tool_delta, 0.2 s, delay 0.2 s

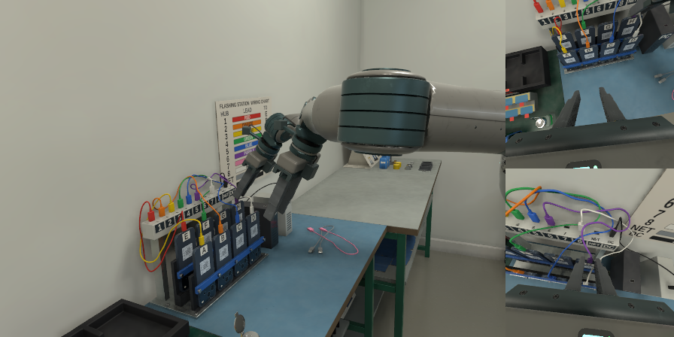R -59 328 1155, -51 82 27, 46 0 89, 23. L 41 296 867, -38 89 25, 56 1 83, 46. Base. Camera 566, -1 21 98, 100 5 0

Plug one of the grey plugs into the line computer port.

R507506428498495504503 L494511507498505501500 B500500500
